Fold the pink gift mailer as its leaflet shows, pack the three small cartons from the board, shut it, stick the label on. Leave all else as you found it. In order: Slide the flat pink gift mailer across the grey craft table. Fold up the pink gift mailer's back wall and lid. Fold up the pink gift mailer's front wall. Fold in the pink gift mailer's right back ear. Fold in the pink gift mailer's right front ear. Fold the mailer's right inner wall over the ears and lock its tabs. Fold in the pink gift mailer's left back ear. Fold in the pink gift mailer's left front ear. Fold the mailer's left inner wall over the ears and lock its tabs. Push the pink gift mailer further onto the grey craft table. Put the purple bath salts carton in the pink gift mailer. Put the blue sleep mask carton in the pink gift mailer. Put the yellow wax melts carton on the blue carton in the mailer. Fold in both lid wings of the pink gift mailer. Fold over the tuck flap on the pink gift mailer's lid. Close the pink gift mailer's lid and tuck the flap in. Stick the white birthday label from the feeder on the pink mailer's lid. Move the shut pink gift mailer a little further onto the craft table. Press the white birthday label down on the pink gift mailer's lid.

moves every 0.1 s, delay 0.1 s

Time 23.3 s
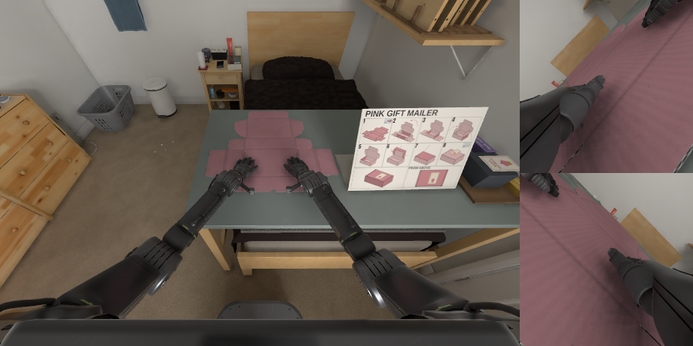C552 R535666374496597525486475596026t547587562i522621581m503631583r485622581l467601574e566617271 L486665373507597524473525407026t547413563i521379582m503370584r485378581l467397572e440615276 E500552

R497503469499494499500i501500500m501497503l500502497 L489504470499504501500m501502503r500501501
R496503459499492499500i501499501m501497504r501498502 L486502460498505501500
R495502455498491500500i501499501r501498503 L484501455498506500500i501503502m501505505r500503503
R495502454498491500500i501498501 L484501454498507500500i501503502m501505506
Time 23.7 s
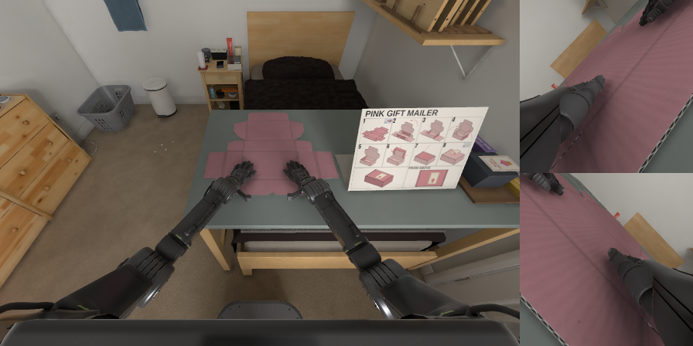C552 R534666366495597525481474595027t547587562i522622580m503631582r485623580l467602574e570619264 L483666366508597525470526408028t547413563i522377579m503368582r485376580l466397572e435618269 E500552

R496502454498491500500i501499500m502496505r501498503 L484502455498507500500i501502501m501505505r500503503
R496502455498491500500i501498501r501497503 L485502456498507501500i501502501m500505505
R496502455498490500500i501499500 L485502455498506501500i500502502m500505506r500503503
R496502454498490500500i500498501m501495505 L485502455498506501500m500504505r500502503
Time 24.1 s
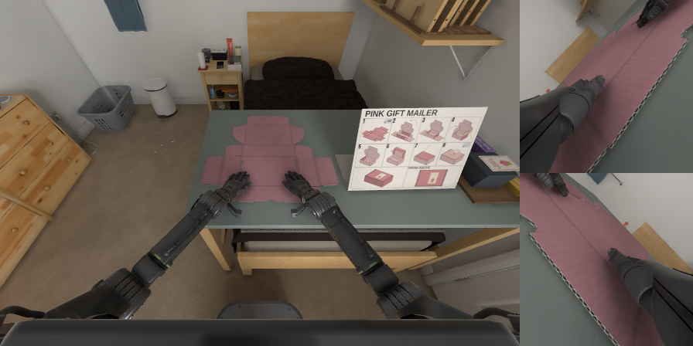C552 R533666352493597525472474592026t547587562i523621581m504631583r485623581l467601574e577621254 L478666352509597524464526411027t547413563i523379579m504369583r485377580l466397572e424620259 E500552

R496503454498490499500i501499499m501495505 L484502455498506500500
R496503455498490499500i500499500m501494506r500498503 L484502455498507500500i499502503m500506507
R496503455497489499500i501500498 L484502455498507500500m500507507r500503504
R496503455497489500500i501500498 L485502455498507501500m500507508r500504504
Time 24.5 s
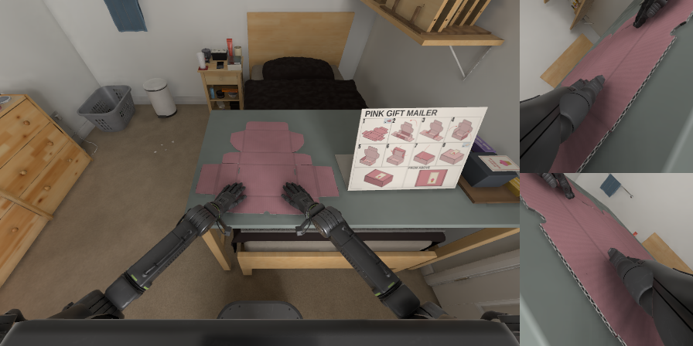C552 R532666339490596524462474589026t547587562i522621581m504630584r485622581l467602574e584619245 L474666338511597524458526413026t547413563i523379579m504369583r485377581l466397572e414618249 E500552

R496503455497488500500i501501496m500494507r500499502 L485502455498506501500i500502503m500507508
R496503456498488500500 L485503455498506501500i500501502r500504504
R497502458498489499500i501502495m501494507r501497503 L485503457498506501500m501507508
R497502462498490499500i500499500m501492508 L486503461498506501500i500503503m501508508
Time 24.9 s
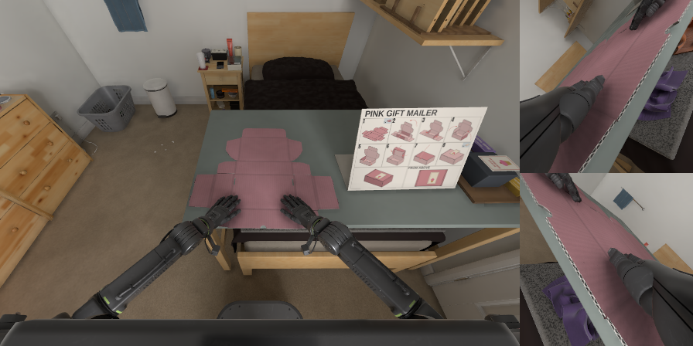C552 R531666325487597523452474584026t547587562i523622579m503631583r484623581l467602574e592616237 L469666324512596523452526417026t547413563i523379580m503370584r485378582l466397572e405614239 E500552

R497502469497491499500i499498504m502492509r501497503 L489502468497505501500
R498503480r501498502 Li500503503
Ri499498504 L496503489i500503504m502508508
Ri500500501m502492508 Lm502508509
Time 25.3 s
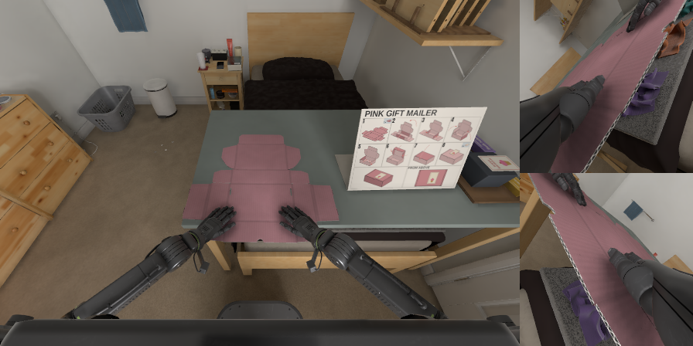C552 R530666315485596522444474578025t547587562i523621580m503630585r485621583l467602573e597612233 L465666314514596522447526419025t547413563i523380581m503370584r485379582l466397572e399609233 E500552

Ri500499501m502493508r502498501l500500499 Lr501502503
Ri500500501m502492508r502498500l500501498 Li500503503m502509509
R500503498l500500499 L500502498i500502503m502509509
R500494503498501499500i500499501r502499500l500500499 L502494504498499501500r501502502
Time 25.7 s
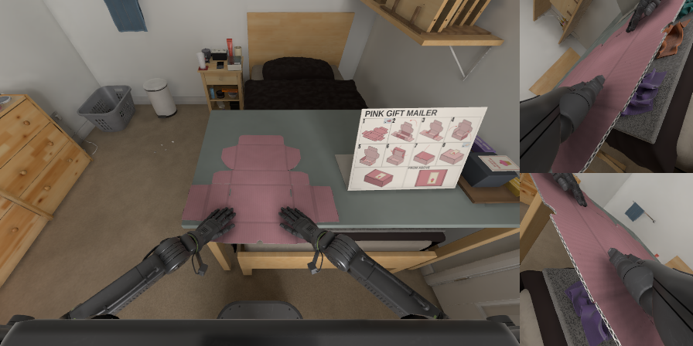C552 R530666314485596521443474578026t547587562i522621581m503630584r484622582l467601574e598612233 L465666313514597522447526419026t547413563i523379581m503370584r485378582l466397572e398609232 E500552

R501483511498503499500i500498502m503491509r502497501 L505484513498498501500m502509509r501503503
R501484523498507499500i500499501l500500499 L509484526498496501500m502509509r501501501
R502492533499510499500i500500499r499499502l499503496 L513492537499495501500i500499498r500499499
R502507530499509499500m499504497 L512506533499495500500m499498498r499498498
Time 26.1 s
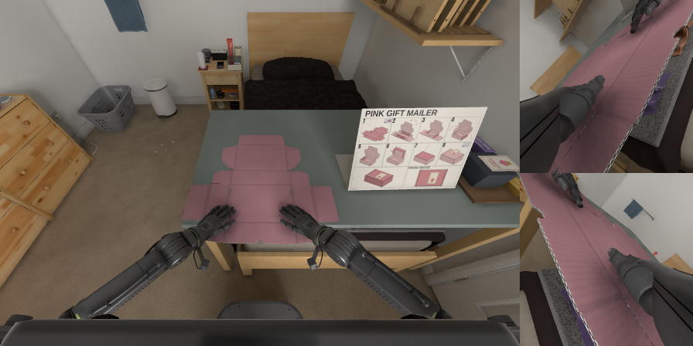C552 R530662317486597520446475580021t547587562i522620582m506623592r487619582l468600576e597612235 L466662317513597521448525418021t547413563i523381584m505378592r486381585l466397572e399610235 E500552

R501517519m498506494 L508516521i500497497m499493493r499499498
R501516507m498503497r499501500 L503517508500498500500i500498497m498493493
Rm498500500r500502498 L501512501i500498497m498497497
R500507492500499500500i500501500m498499501 L498507492500501501500i500499499
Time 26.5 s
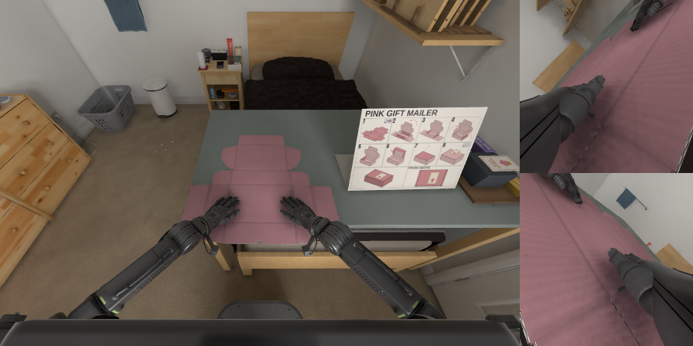C552 R531665325488597521452475584025t547587562i522620581m505630584r485621582l467601574e592616238 L469665325513597522452525416026t547413563i522379581m505370584r485378582l466397572e405614240 E500552

R499505484499496500500i500500501m497498502 L494504483499503501500i500501501
R498504477498494499500i501500501m498498502 L491503474498504501500r501501502
R497502472498493499500i501498503m499497504 L490502469498504501500i500502502r501501502
R498502473498493499500r500498503l500502497 L490502470498504501500i500503504m500504505
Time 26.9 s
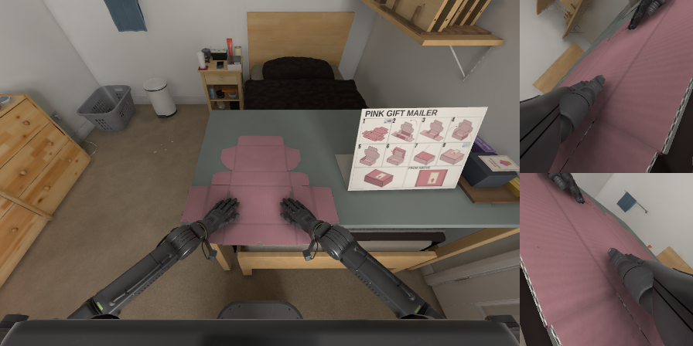C552 R530666322487597522450474582028t547587562i522623578m502632581r485624579l467602573e593615235 L468666321513597522450526417028t547413563i522377578m503368581r485376579l466397572e403613237 E500552

R498502476498493500500m501496505 L492502475499504500500r501503504
R499502484m501495506r501497504 L494502483i501504505m500505506r501504505
R499503490i501497503m502495506l499502497 Li501505505m501505507r501504505
Ri501497503m502494507l500500499 L498502495498501501500m501506507r501504505
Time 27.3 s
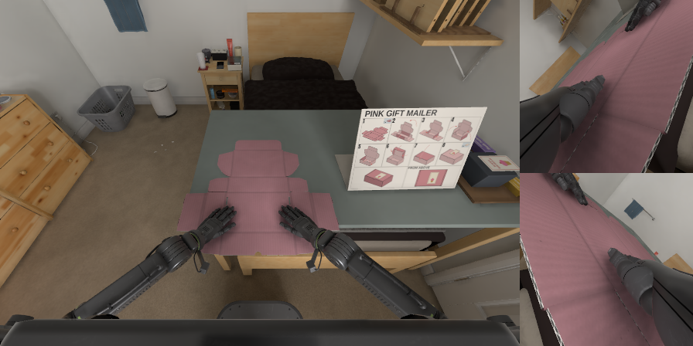C552 R530666315485597521444474579027t547587562i522623579m502632582r484624580l467602573e597612233 L465666314514597522447526419028t547413563i522377579m503368582r485376580l466397572e399610232 E500552

Rm502493507r501497504 Lm501506507r500504505
R500503497i500496504m503493508l500499501 Li500504505m501507508
Ri500496505l500502498 Li500504505m501507508r500505505
Rm503492509r502496504 L499498497r501506506
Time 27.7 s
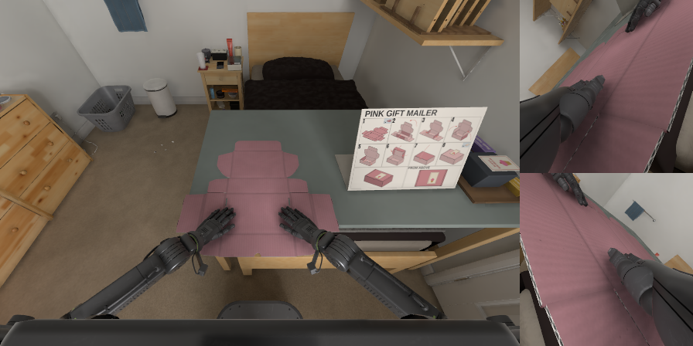C552 R530666314484597521444474579027t547587562i523622580m502631582r484623580l467601574e597612233 L465666313514597522447526420027t547413563i523379580m503369583r485377581l466397572e398609232 E500552

Ri500496504m503493508r502495505l499502497 L499486497i500505505r501505505
Ri500495505m503492508r502496504l499502497 L494476502497502502500m501507507r500504503
Rm503492509r502495505 L480474515495506504500i500502502m501506505
R500504497498499498500 L466476528492510506500i500497498m500499499r500497497
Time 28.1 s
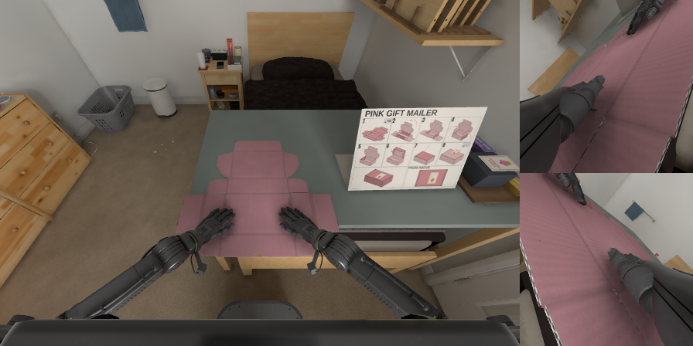C552 R530666314484596521444474578026t547587562i523621580m503631583r485622581l467602573e598612233 L465663313514597521446525419022t547413563i523383585m504375589r486382585l466397572e397608232 E500552

Ri499495505 L456479537491513508500i500496497m500495496r500496497
R500499497m503491509r501495505 L451480540490513508500
R500487497i499495505m503491510l500501498 L450481542491513508500i500499498m500498497r500499499e481458545
R498479493i499496504r501495505 L452484543493513506500i500498498m500498498e491471536
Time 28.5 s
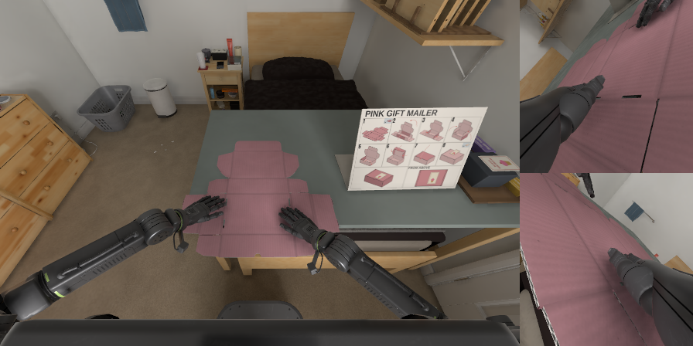C552 R530665314485597521444474578024t547587562i523619582m503629585r486621583l466603573e598612232 L450655324507599509433511427025t547413563i523380582m504372587r485378582l466397572e384590252 E500552

R491481483499498499500m503493507r501498503l500502498 L456490546497513501500m500499498e501486529
R484488473500497500500i500502498m501499501r499502498 L460497548502513496500i500499498m500500499
R479495467501496501500i500503497m498505494r499504496 L462503551505512492500i500499498
R477498464501496501500r499504496l500501498 L465509552507512490500
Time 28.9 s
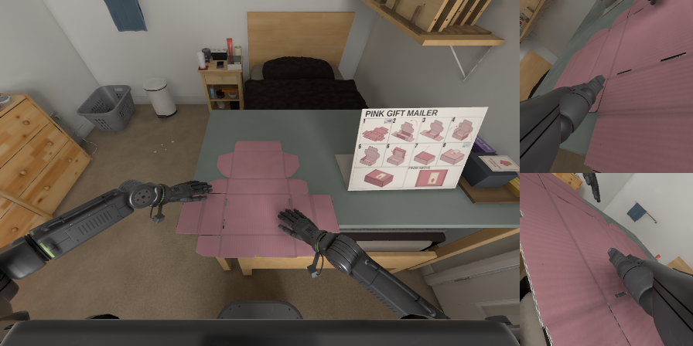C552 R528660310485597520442475578019t547587562i522616585m506621593r486618586l467603572e598611230 L437653337505600504424506436025t547413563i523379582m504371585r485378582l466397572e384587259 E500552

R477500464501496501500i500502498m498506494 L470515553508511490500i500499499
R479504466501496501500i500502499 L478521549508509490500i500498498
R482511472 L488526540507507492500i500499498
R488518479501498501500m500500499l499501499 L497525528505505494500i500498498
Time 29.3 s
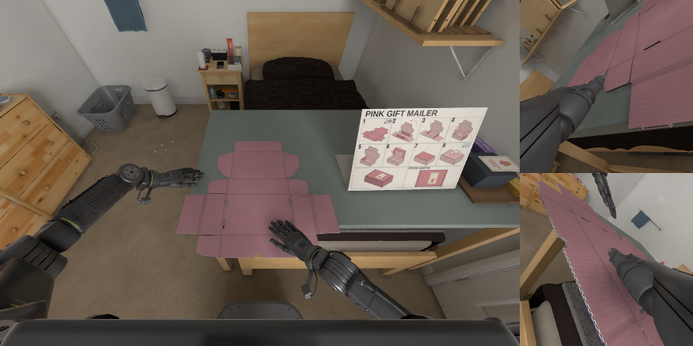C552 R520661297483596520439473574025t547587562i522621581m504629586r485622582l467603572e594612220 L426658357519598510417521448025t547413563i523379582m504372585r485378582l466397572e399596275 E500552

R493521488i500500499m500501498 L502518515i500499499
R497518493m500500499 Li499500500
R499511497l500502498 Li500501501
R500506498m500499502
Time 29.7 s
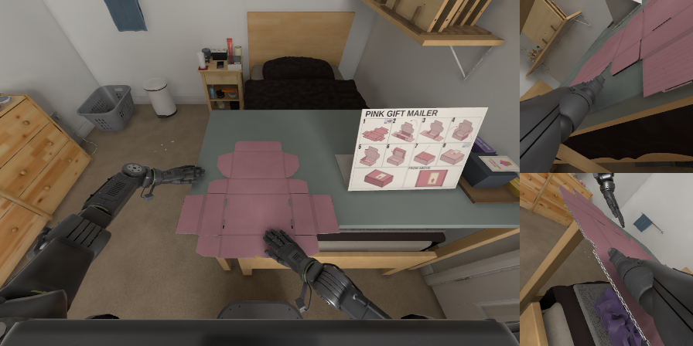C552 R517666293482596521438472573025t547587562i522620582m504630584r485622581l466604571e592613217 L426664362523596513417526451025t547413563i523379581m504372585r485378582l466397572e407597282 E500552

Ri501500499m500499502
Rm500498503
Rm500497504
Ri501501498r501498502
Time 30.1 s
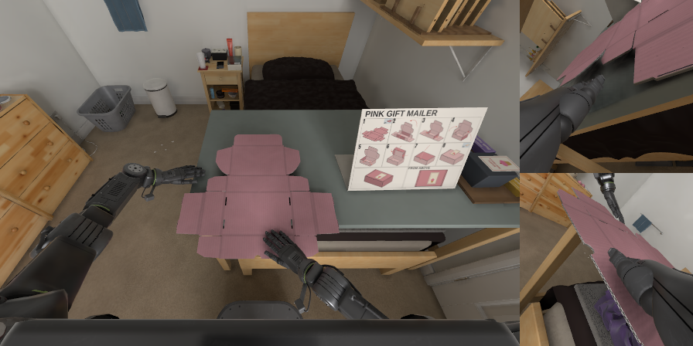C552 R517667293482596522438472573026t547587562i522620583m503631583r485623580l466604571e591613217 L426664363523597513417526451025t547413563i523379581m504372585r485378582l466397572e407597282 E500552

Ri501501497m501496504
Ri501501497m501495505 L501499500
Ri501501496m501496504r501498502 L514500505
L532501513
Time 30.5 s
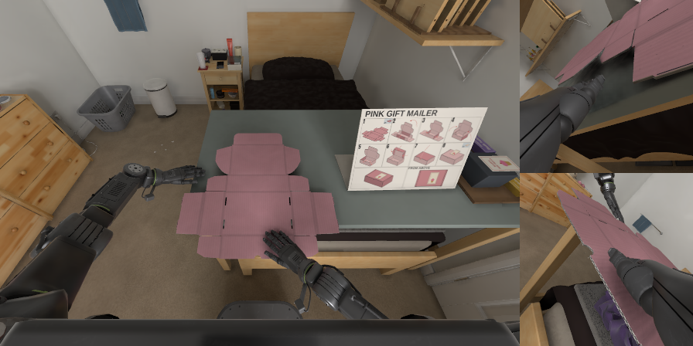C552 R517667293482596522438471573025t547587562i522620583m503630584r485623581l466604571e591613217 L426664363523597513417526451025t547413563i523379581m504372585r485378582l466397572e407597282 E500552

Ri500501497r501497502 L547502517
Ri500500501r501497503 L555501518
Ri500501501m501495505 L557500515
Ri500499502r500499501 L558499511
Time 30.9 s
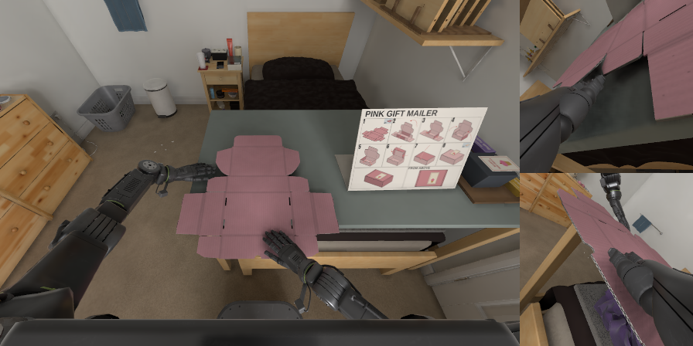C552 R517667293482596522438471573026t547587562i523621580m504630584r486622580l466604571e591613217 L440665368523597513417526451025t547413563i523379581m504372585r485378582l466397572e416598287 E500552

Rr500499502 L553499506
Rm500495505 L545499504e513503505
Rm500495505 L531500502
Rm500495505r500497503
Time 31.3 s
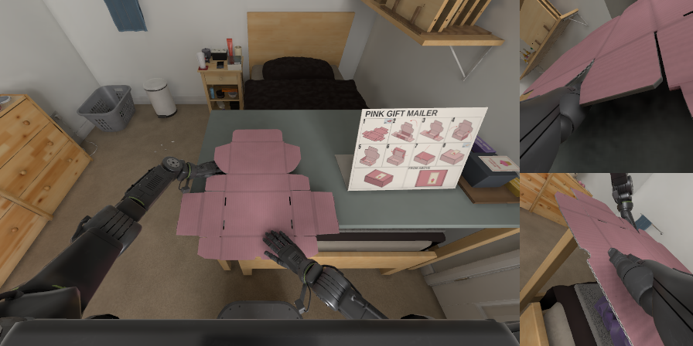C552 R517667293482596522438472573024t547587562i523620582m504629585r486622581l466604571e591613217 L455665371522597513417526451025t546413563i523379581m504372585r485378582l466397572e420600288 E500552

R500498500m500496505 L506499499t499499500
R500495500 Lt500499500
R501493499m500496505r499498503
R501491500m500497503r499500501 L500499499
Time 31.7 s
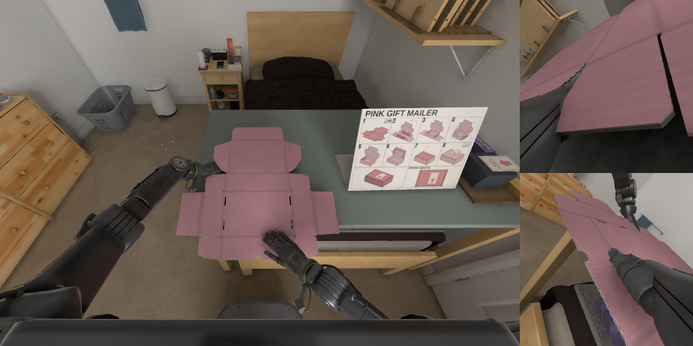C552 R517667293482596522438472573024t547587562i523620582m504627587r486620583l466604571e592613217 L459665371522597513417526451024t546413563i523379581m504372585r485378582l466397572e421599289 E500552

R500486507m500499501r500502498
R499479518m500503498
R498478530m500504496
R497482539
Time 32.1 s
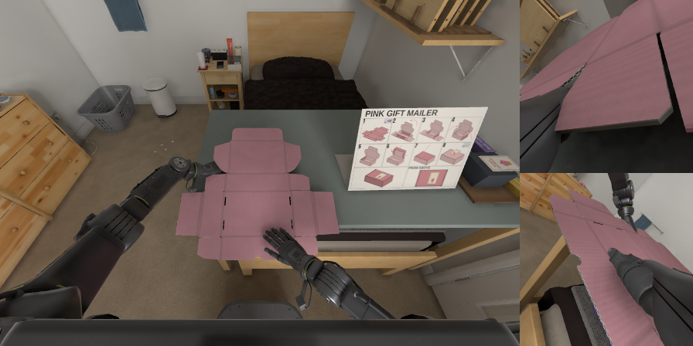C552 R517662297482596521438473574023t547587562i523620582m504627588r485621583l466604571e593613222 L459665371523597513417526451024t546412562i523379581m504372585r485378582l466397572e421600289 E500552

R496490545m500502498
R496496548
R496507544
R495519537
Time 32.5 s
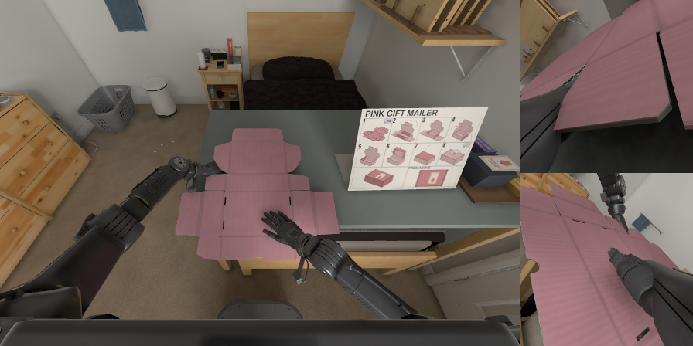C552 R516659309482596521438473573025t547587562i523620582m504629586r485621582l466604571e592616232 L459665371522597513417526451024t546412562i523379581m504372585r485378582l466397572e421600289 E500552

R497527525
R498529513m500497503
R500523505m499497503
Rm499497503 Lt501500500
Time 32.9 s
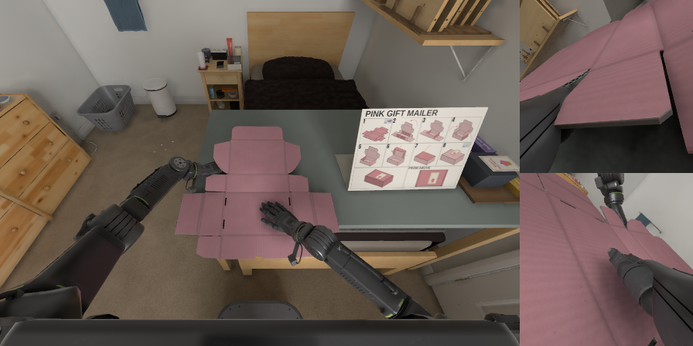C552 R514665319481596522438471573027t547587562i523621580m505632582r486623580l466604571e588618240 L459665371523597513417526451024t546412562i523379581m504372585r485378582l466397572e421600289 E500552

Ri500499502m499496505r499497503
Ri500498502m498496505r499497504
R500506498i500497504 Lt501501500
Rm498495506r500495506
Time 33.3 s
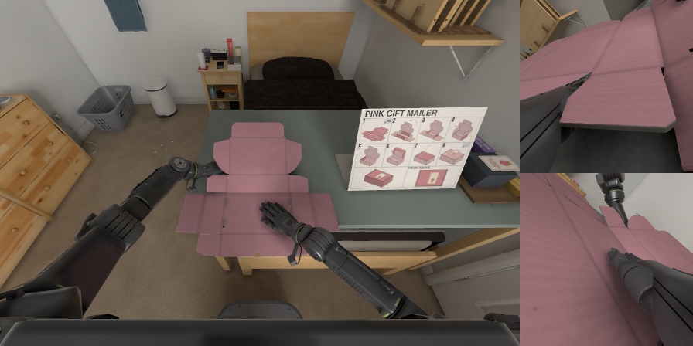C552 R514668320480595524438469573029t547587562i523624577m504633580r485625578l466604570e587618240 L459665371523597513417526451024t547413562i523379581m504372585r485378582l466397572e421600289 E500552

Rm499494507r500495506
Ri500495506m499492509r500495507 Lt500500501
Ri500495507m499491510r500494507 Lt502501501
Ri500494507m499491510r500494508
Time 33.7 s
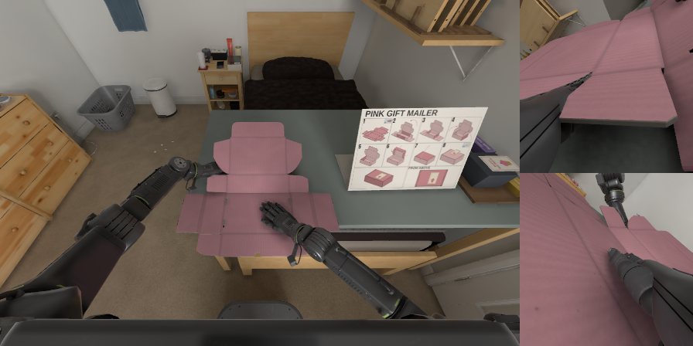C552 R514668320480595524438469573028t547587562i522624577m504633581r485625578l466604570e587618240 L459665371523597513417526451025t547413562i523379581m504372585r485378582l466397572e421600289 E500552

Ri500494508m499491510r500493508 Lt499500500
Ri500493508m499491511 L502492503500502500500
Rm500490511r501493507 L504482507500506500500
Ri501493507m500492509r501493507 L506473503500509500500t499499499
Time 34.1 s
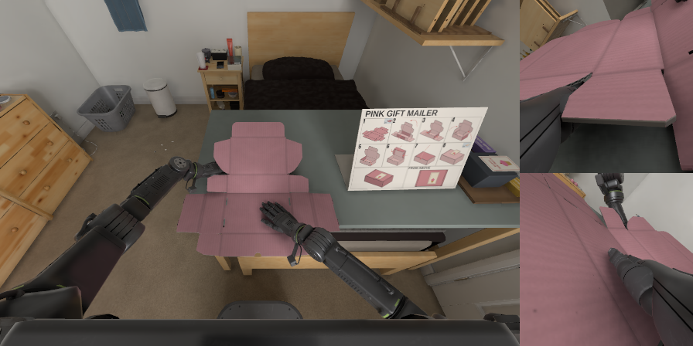C552 R514667320480595524439469572027t547587562i522622580m503631582r484623580l466604570e588618240 L460665371523597513416526452025t546413563i523379581m504372585r485378582l466397572e421599289 E500552

Rm501491510 L505470490500510500500t501500499
Rm502490511r503493507 L504472476500510501500
Ri503493507m502489511 L503477465500510501500t502500500
L504484459500510500500
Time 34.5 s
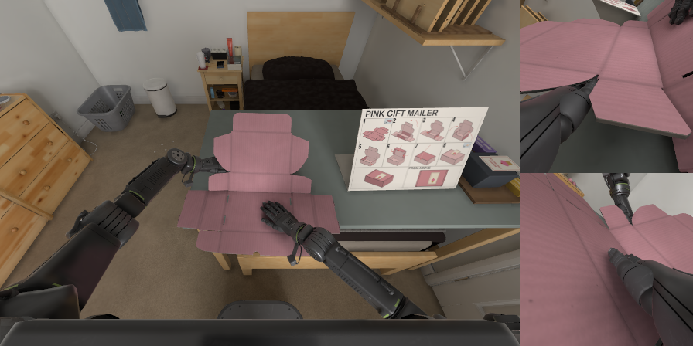C552 R514667320480595525439468573026t547587562i521622580m502631583r483622581l466604570e587618239 L461655368524596511412526462024t543412562i523379581m504372585r485378582l466397572e414597286 E500552

Ri503493507m503489511r504493507 L504491456500508500500
Ri503493507m502489511 L503499456501506501500t504501499
Ri502493507 L502506457503504501500t505501498e473503470
Rm501489511r502494507 L502514460506504501500t506502499
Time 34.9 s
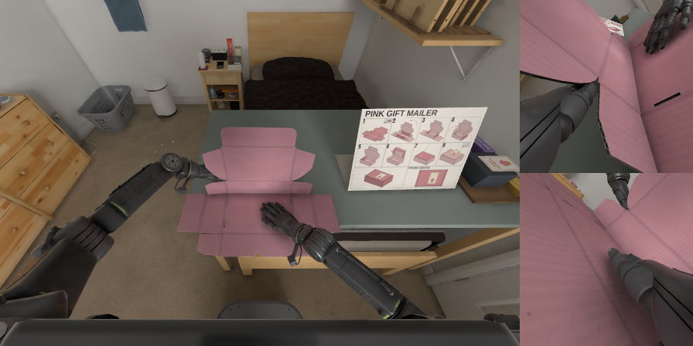C552 R514667321479595525439468573025t547587562i523620581m504630585r485621582l466604570e587618240 L462652357525596510409527469023t543411563i523379581m504372585r485378582l466397572e406598280 E500552

Ri501493507 L501519466511503501500
L501519475511503501500t507503500
Ri501493507 L500513486t507503501
Rm500489511 L500501501499500500500
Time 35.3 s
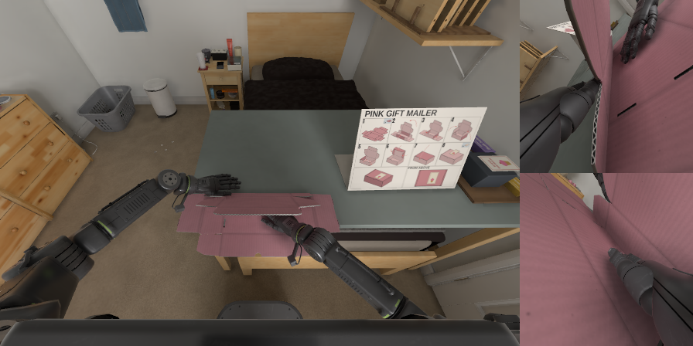C552 R514667321479595525439468572025t547587562i523620581m504629585r486621582l466604570e587618240 L462657346525595517408528474023t544411561i523379581m504372585r485378582l466397572e400600271 E500552

L499491514490499500500
Ri500493507m500488511 L499485531488497500500t509505502
L499485546491497500500t507504501
Ri500493508r501494506 L498493556495494500500t504503501
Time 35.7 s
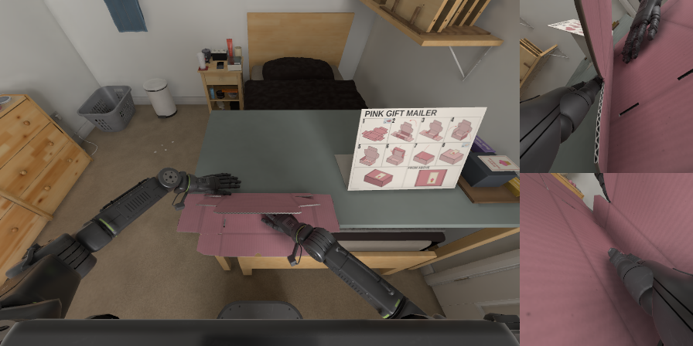C552 R514667321479595525439468572025t547587562i523620582m504629585r486621582l466604570e587618240 L462655349525596512408527472025t548413562i523379581m504372585r485378582l466397572e402600275 E500552

L498504559498491500500t500500501
Ri500494507m500488511 L498509548500490501500t501501500
Ri500493507r501495505 L499508529t498499500
Ri500492508 Lt496498499
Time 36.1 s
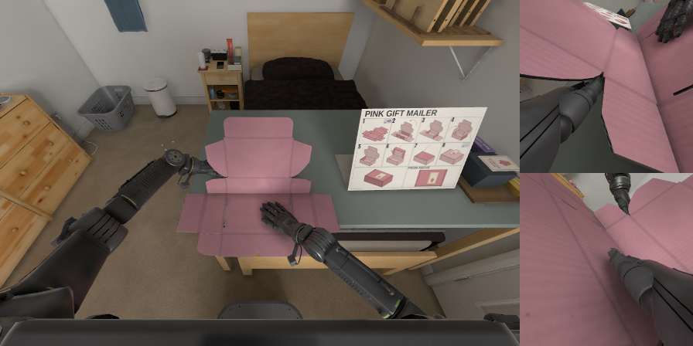C552 R514667321479595525439467572024t547587562i523620582m504629585r486621583l466604570e587618240 L461655367525596509411526463027t551415563i523379581m504372585r485378582l466397572e415598288 E500552

Ri499491508 Lt497498500
Ri499492507m499488512 Lt497498500
Ri500493506r501496504
Ri500495505
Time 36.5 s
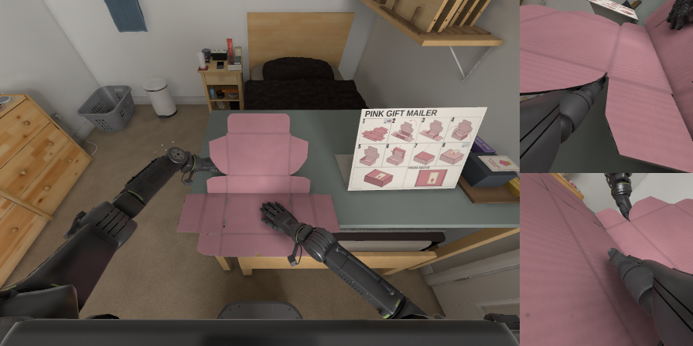C552 R514667321479594525439467572024t547587562i522620583m504629586r485621583l466604570e587618240 L461656370523597510412526461025t548413563i523379581m504372585r485378582l466397572e417597290 E500552

Rm500488511 Lt501500500
Rm500489511
L500501501
Rm500488511r501496504
Rm500489511 Lt499499500
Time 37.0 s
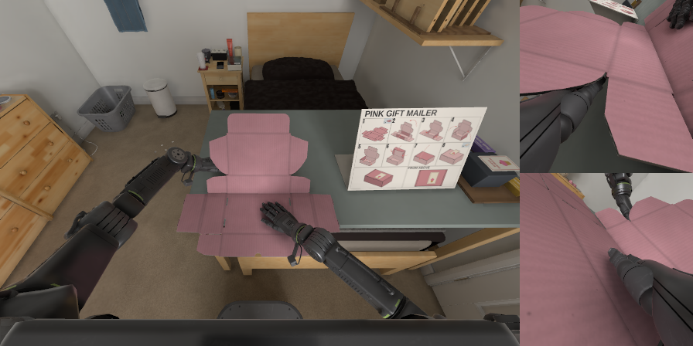C552 R514667321479595525439467572025t547587562i522620582m504630585r485621582l466604570e587618240 L461656370523597511412526461025t549413563i523379581m504372585r485378582l466397572e418597290 E500552

hold
Rm500488512
Rm500488511 Lt499500500
Rm500487512 L494499499
Ri500495505 L474497497
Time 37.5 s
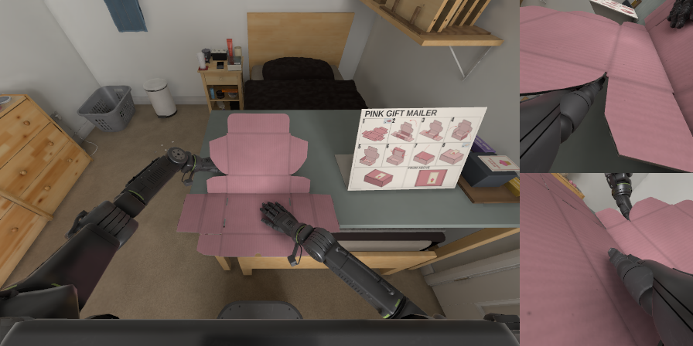C552 R514667321479595525439468572025t547587562i522620581m504630585r485621582l466604570e587618240 L461656370523597511412526461025t547413562i523379581m504372585r485378582l466397572e418597290 E500552

Rr502496505 L452495495
L436494494e476490493
R500506498 L431494491e474488493
R500499498 L433491484
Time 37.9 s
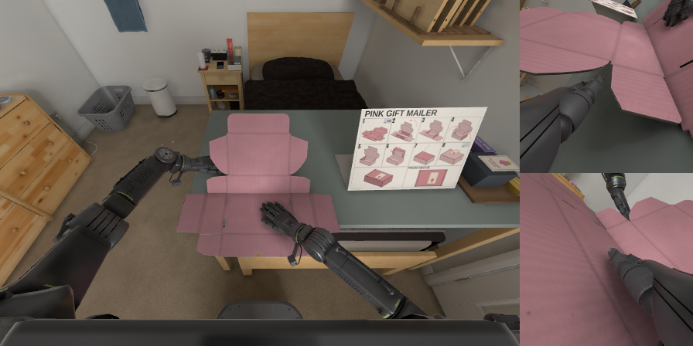C552 R514667321479595525439468572025t547587562i523620581m504629585r485622582l466604570e587618240 L449655369523597511412526461025t547413562i523379581m504372585r485378582l466397572e413596288 E500552

R500491498r501497504 L441488474499500502500
R500484498 L456485458498500504500
R500478494497499498500i500497504r501498502 L471481444497500506500
R500470481499498500500i500502499m500491507r500500499 L483479434497500506500
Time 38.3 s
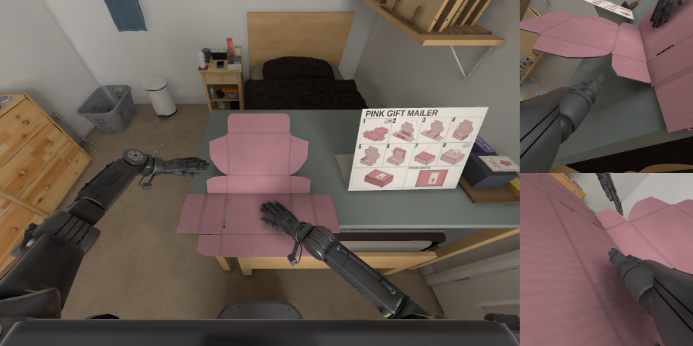C552 R514664320481595523439470573021t547587562i522616585m504624590r486619585l466604570e588618240 L429651361522597510411524460025t547413562i523379581m504372585r485378582l466397572e401593279 E500552

R499465467502496503500i500504496m500499501r499501498 L493479431497501506500e450471444
R498466458506492507500i500503497m500508493r499504496 L511481439497503506500e463471458
R496470455509489510500i500502497m500510491 L531485451496505506500
R495474455510487512500i500500499m500508492 L551491468497507505500
